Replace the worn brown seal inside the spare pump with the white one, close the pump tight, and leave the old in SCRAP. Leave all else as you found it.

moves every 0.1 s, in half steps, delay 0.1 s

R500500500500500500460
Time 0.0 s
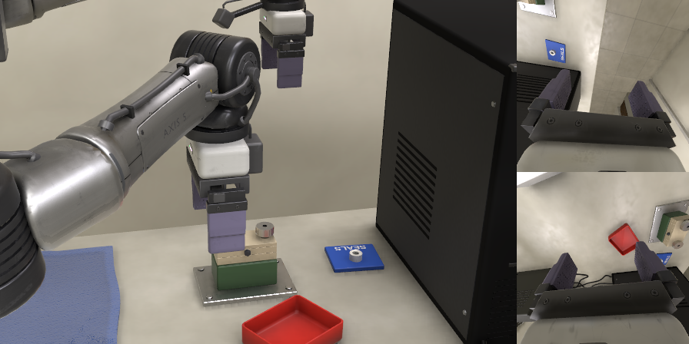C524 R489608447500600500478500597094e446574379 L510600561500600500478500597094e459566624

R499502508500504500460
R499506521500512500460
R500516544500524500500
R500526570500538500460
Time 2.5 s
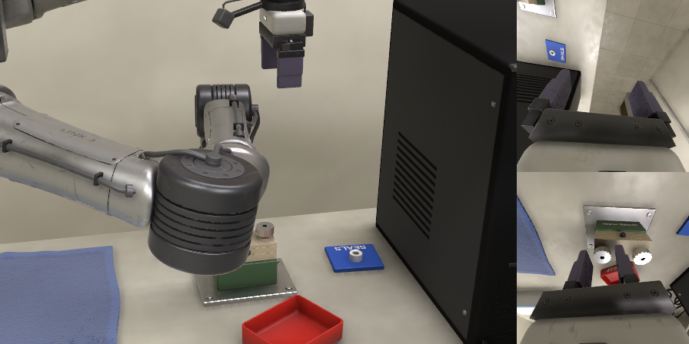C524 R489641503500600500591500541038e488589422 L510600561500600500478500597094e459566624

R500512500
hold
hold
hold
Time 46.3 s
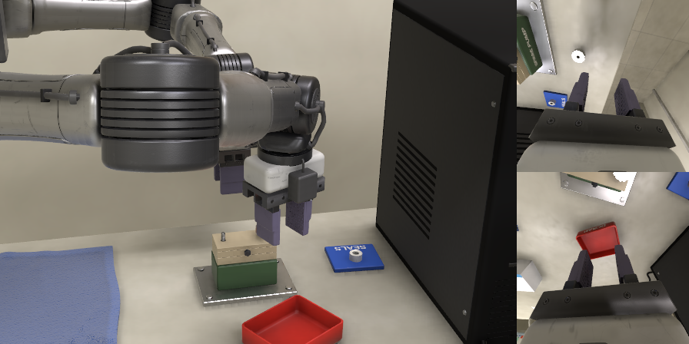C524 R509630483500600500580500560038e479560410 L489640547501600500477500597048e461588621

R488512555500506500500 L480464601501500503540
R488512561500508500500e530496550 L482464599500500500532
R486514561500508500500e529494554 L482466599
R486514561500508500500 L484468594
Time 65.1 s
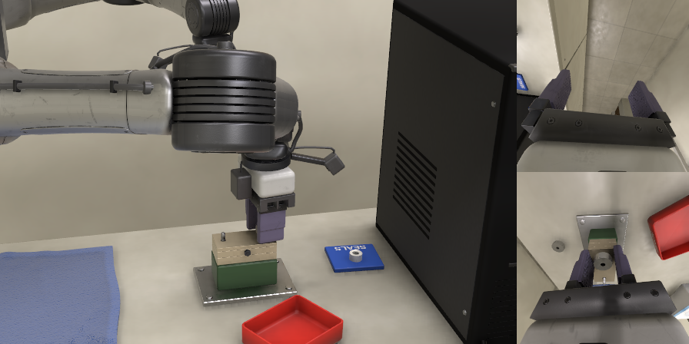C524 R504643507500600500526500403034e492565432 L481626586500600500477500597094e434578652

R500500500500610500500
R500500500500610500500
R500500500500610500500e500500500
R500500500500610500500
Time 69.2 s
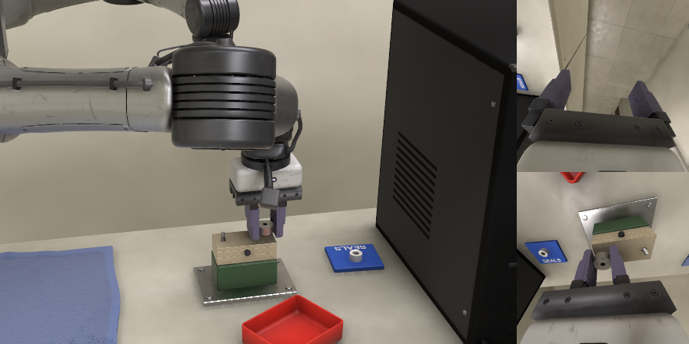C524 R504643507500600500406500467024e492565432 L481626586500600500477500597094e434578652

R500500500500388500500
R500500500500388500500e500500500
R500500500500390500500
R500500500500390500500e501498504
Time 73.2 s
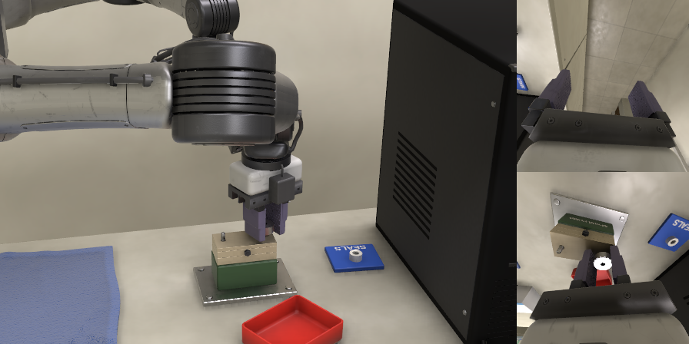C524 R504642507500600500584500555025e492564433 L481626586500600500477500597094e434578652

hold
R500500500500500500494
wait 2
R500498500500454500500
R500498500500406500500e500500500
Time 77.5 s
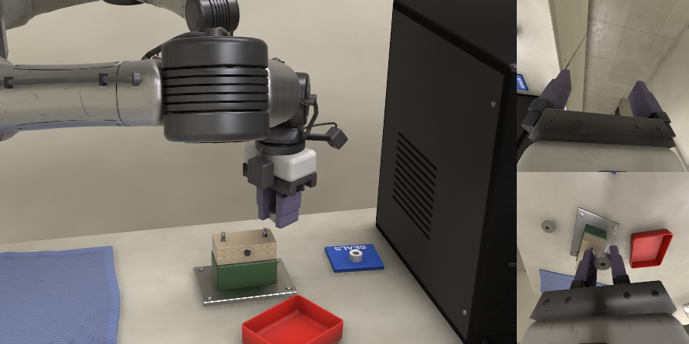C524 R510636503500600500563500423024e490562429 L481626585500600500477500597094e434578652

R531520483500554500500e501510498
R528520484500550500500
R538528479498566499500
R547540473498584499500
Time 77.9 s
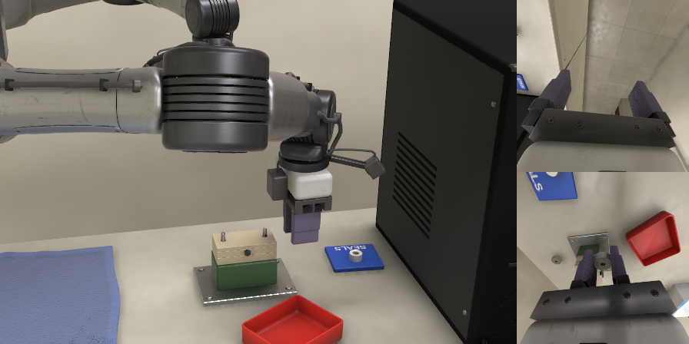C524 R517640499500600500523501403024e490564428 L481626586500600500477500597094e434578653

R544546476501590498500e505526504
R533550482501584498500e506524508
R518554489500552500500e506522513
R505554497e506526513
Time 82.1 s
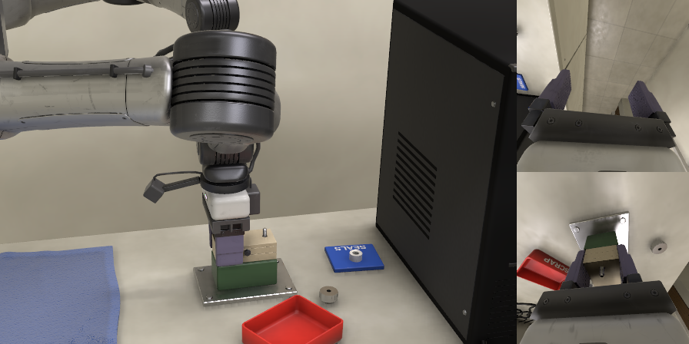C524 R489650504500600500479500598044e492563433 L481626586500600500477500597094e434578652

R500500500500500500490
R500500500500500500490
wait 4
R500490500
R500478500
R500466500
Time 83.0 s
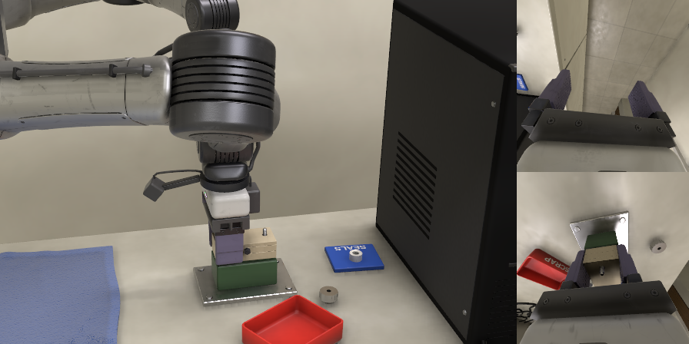C524 R489649504500600500479500598044e492562433 L481626586500600500477500597094e434578653

R500460500
R502456501
R501456503
R505456510
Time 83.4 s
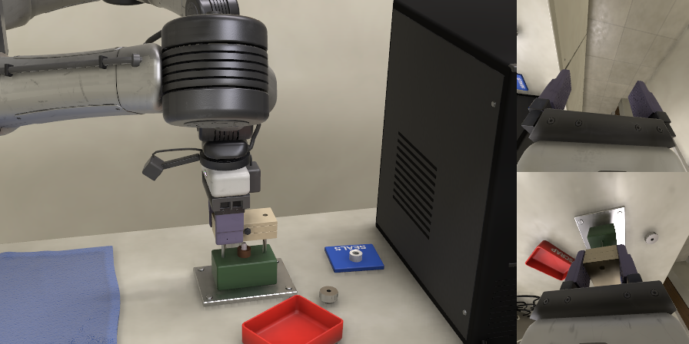C524 R489640504500600500479500598044e490558431 L481626586500600500477500597094e434578653

R513458525e500472519
R526486549e513488549
R538518571e526514576
R542542583e529532590
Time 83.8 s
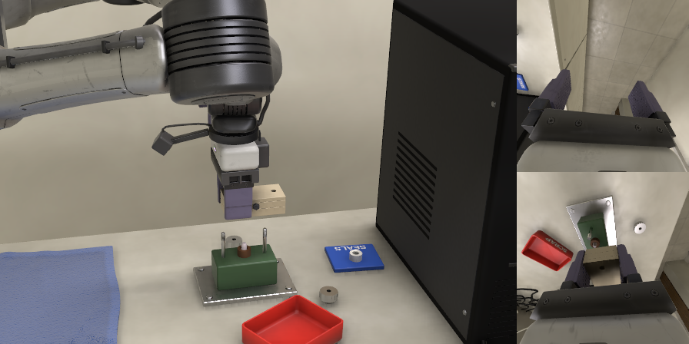C524 R493635511500600500479500598044e491553435 L481626585500600500477500597094e434578652

R543552586e526540593
R543560586e522548594
R541564581
R533562566
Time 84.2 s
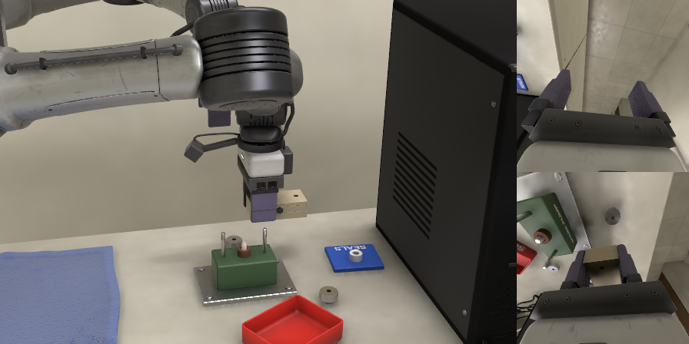C524 R503647530500600500479500598044e496562455 L481626585500600500477500597094e434578652

R524560548
R515552526 L500500500
R506544508
R503530499
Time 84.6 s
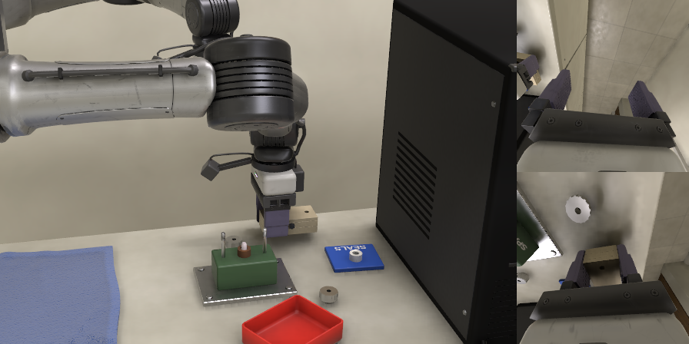C524 R507659539500600500479500598044e498573467 L481626586500600500477500597094e434578652

R501518498500500500514
R500508500
R500502500
hold
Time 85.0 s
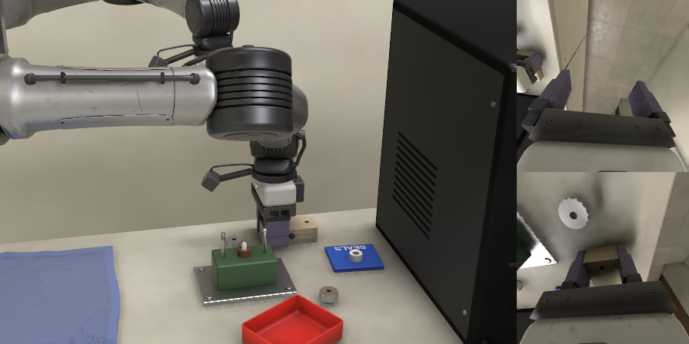C524 R507662539500600500479500598046e498576468 L481626586500600500477500597094e434578653

hold
hold
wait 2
R500492500e499486502
R500482500
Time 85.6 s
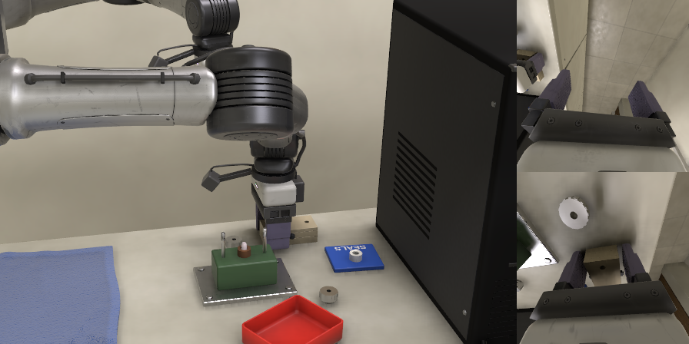C524 R507662538500600500479500598058e498576468 L481626586500600500477500597094e434578653

R500466500
R499452497500500500474
R497434491
R494422479
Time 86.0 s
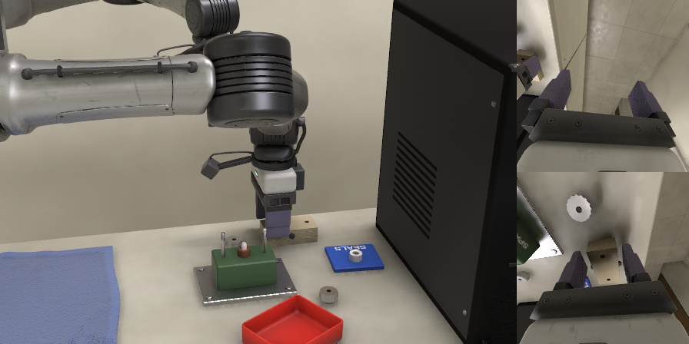C524 R507655538500600500479500598058e498571467 L481626586500600500477500597094e434578653

R486422453e491440444
R476434431
R470456412
R469476403
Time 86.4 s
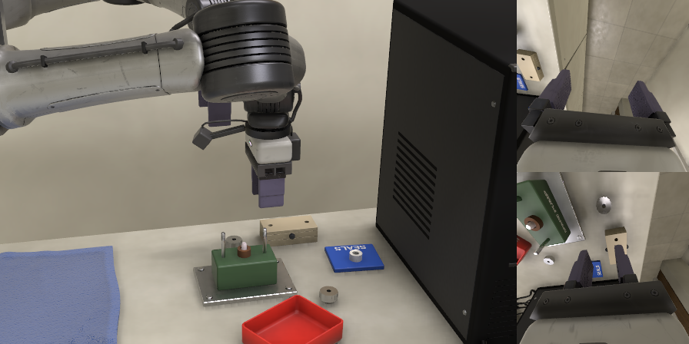C524 R504639529501600500479500598033e496559455 L481626586500600500477500597094e434578653

R468492405
R471502415e477492423
R479512443
R489516469
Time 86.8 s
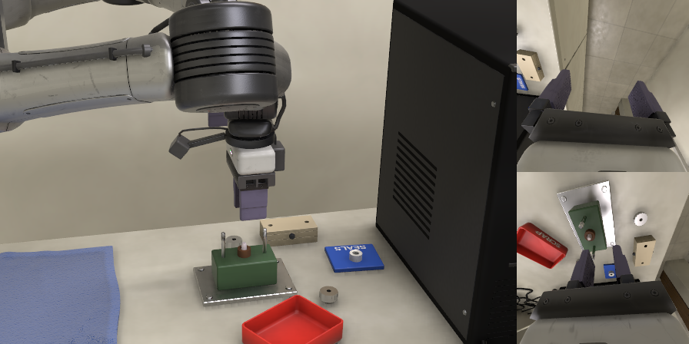C524 R497636509501600500479500598032e491556435 L481626586500600500477500597094e434578653

R496514488
hold
hold
hold
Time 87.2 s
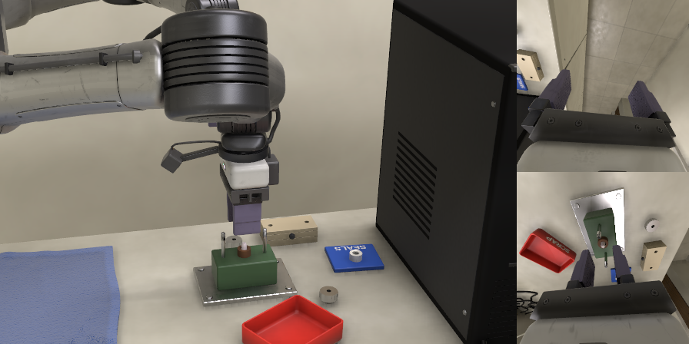C524 R496639505500600500478500598032e490557432 L481626586500600500477500597094e434578653

R501512503
R501526503
R500540500
R500548500
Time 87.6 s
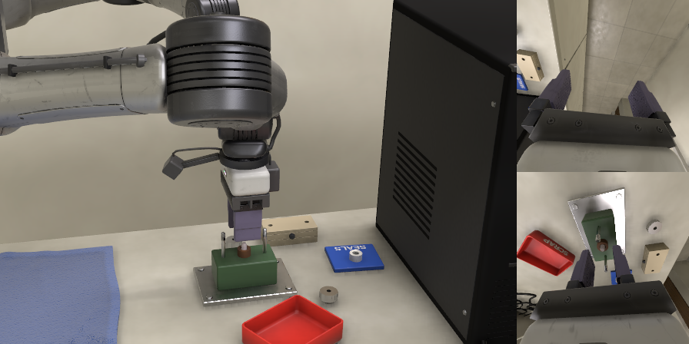C524 R496643505500600500478500598032e491558432 L481626586500600500477500597094e434578653

R500542500
R500528500
R500514500
hold
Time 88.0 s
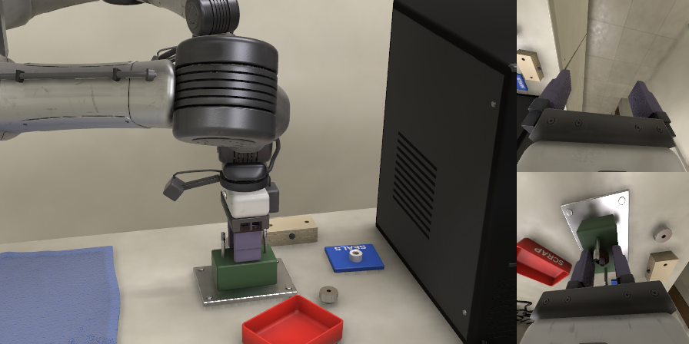C524 R496650505500600500479500598032e492564434 L481626586500600500477500597094e434578653

hold
R500498500500500500468
hold
hold
hold
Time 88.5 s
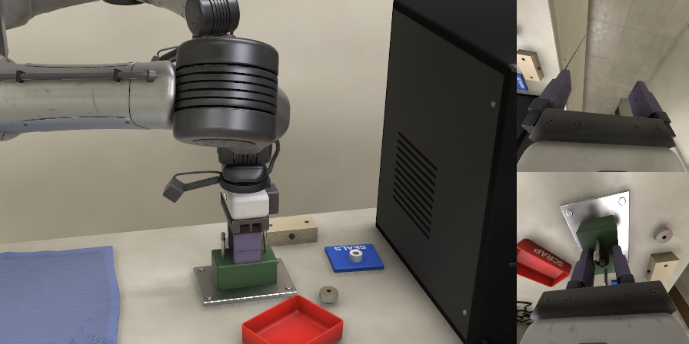C524 R496650505500600500479500598032e493564434 L481626586500600500477500597094e434578653

hold
R500500500
hold
hold
R500492500
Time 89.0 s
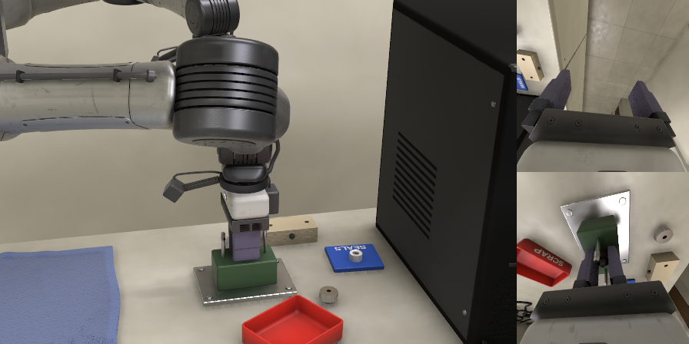C524 R496650505500600500479500598019e493564434 L481626586500600500477500597094e434578653

R500482500
R500470500e495476496
R502462501
R502460501
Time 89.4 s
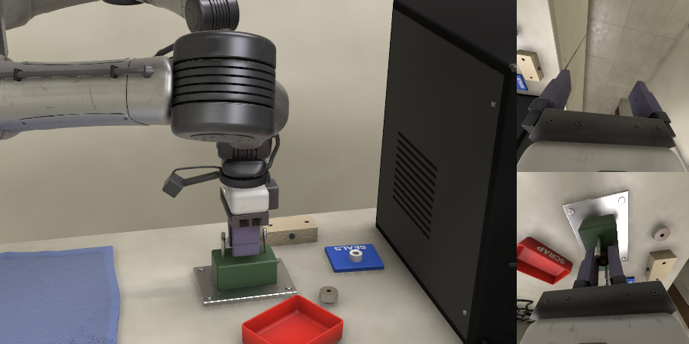C524 R496648505500600500478500598019e492563434 L481626586500600500477500597094e434578653

R502460501
R503466499
R501474498
R505476485
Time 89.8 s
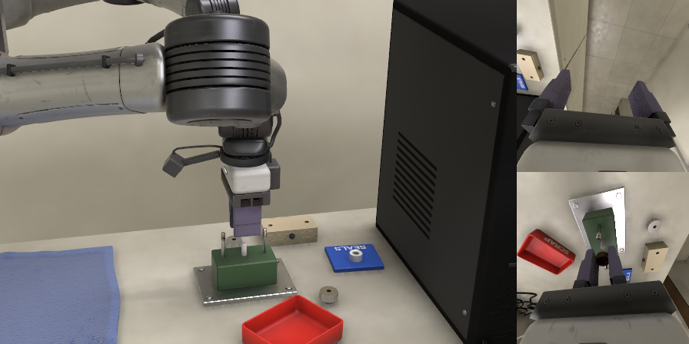C524 R496640505500600500479500598019e491558432 L481626586500600500477500597094e434578653

R515482467500498500500
R528502440e479502449
R537524420e473518434
R543538409500498500500e469546422
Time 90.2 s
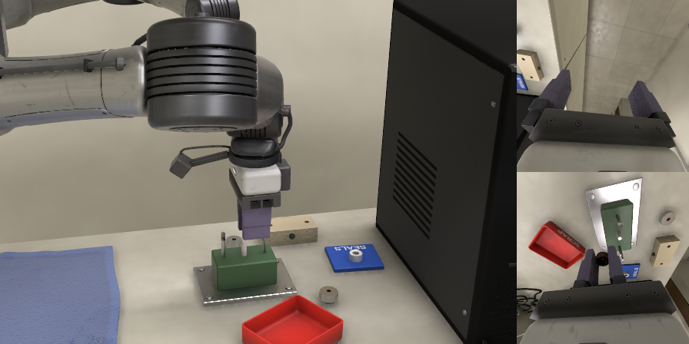C524 R501638496500600500478500597019e487557425 L481626586500600500477500597094e434578653

R541546406e466552424
R539544412e469536441
R538540422e471534453
R528528442500498500500e478536465
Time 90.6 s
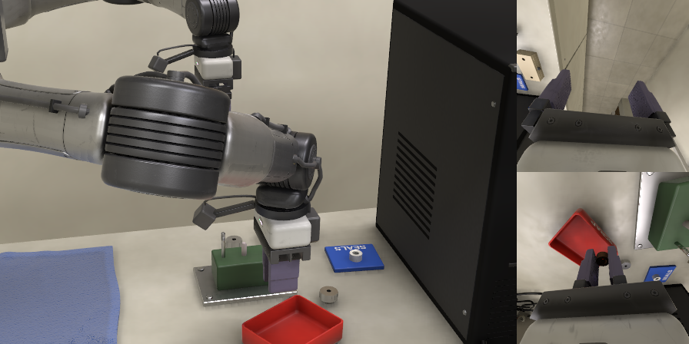C524 R510647476500600500477500597019e481566410 L481626586500600500477500597094e434578653

R516518463e483528475
R509508484e494510492
R504502495
hold
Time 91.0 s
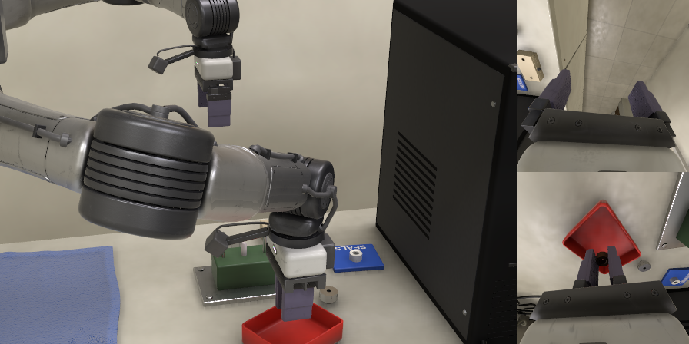C524 R513651469500600500476500597019e477571404 L481626586500600500477500597094e434578653

hold
R497514501
R497528501
R500542500
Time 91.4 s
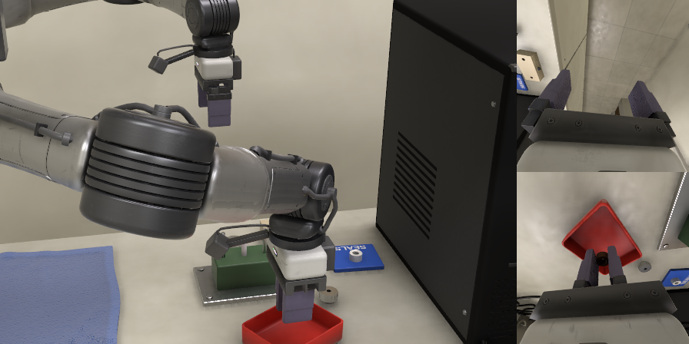C524 R513653469500600500476500597019e477571404 L481626586500600500477500597094e434577653

R500546500
R500538500
R500522500500500500511
R500510500
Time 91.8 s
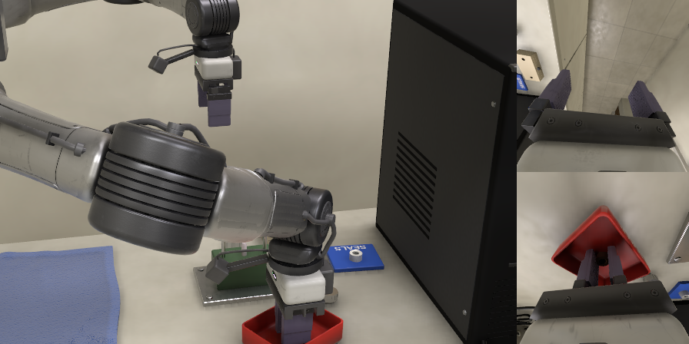C524 R513661469500600500476500597019e479576406 L481626586500600500477500597094e434577653

hold
hold
hold
hold
R500490500
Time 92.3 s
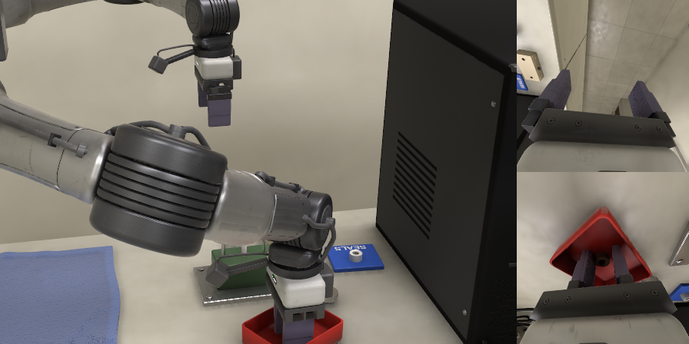C524 R513662469500600500476500597030e479576406 L481626586500600500477500597094e434577653

R500480500498502499500
R500466500
R503456503500500500503
R511456518e508476513
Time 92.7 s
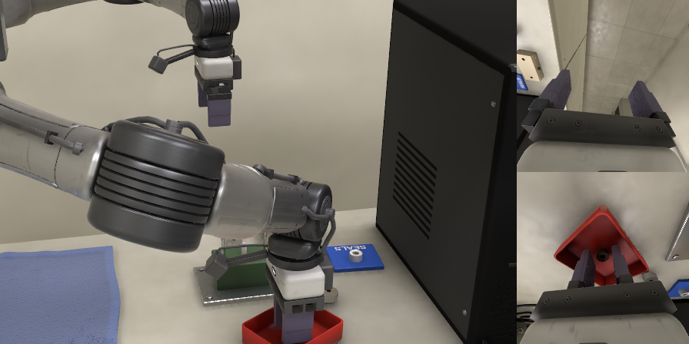C524 R513658469500600499477501597030e478575405 L481626586500600500477500597094e434577653

R520464540500502500500
R536478571
R548494591500504500500
R551504601
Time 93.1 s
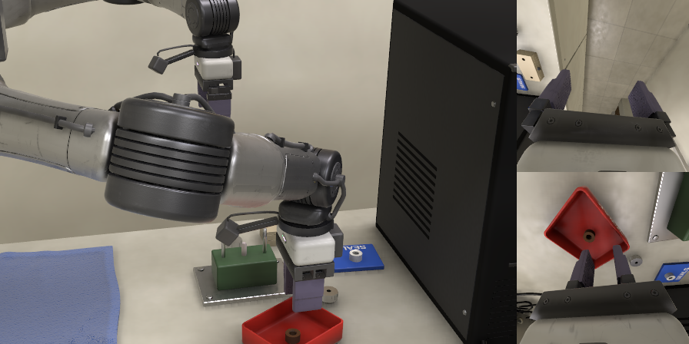C524 R517650478500600500477500597033e483571412 L481626586500600500477500597094e434577653

R551508601500502500500e547508600
R551508601500502500500e542512604
R550510598500504500500e533514604
R548510596
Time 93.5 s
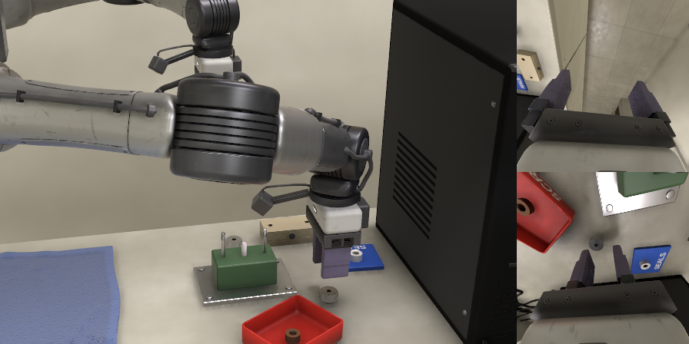C524 R529652500500600499480501598033e493573434 L481626586500600500477500597094e434578653

R545508586501502498500
R532504563
R519504538
R510502516
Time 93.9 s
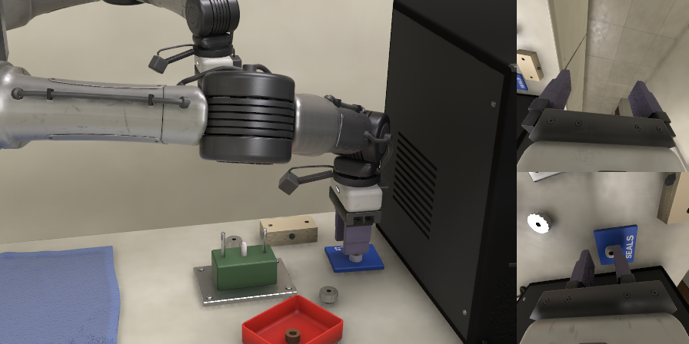C524 R538653518500600500481500598033e498577453 L481626586500600500477500597094e434578653

hold
hold
R500516500
R497532501
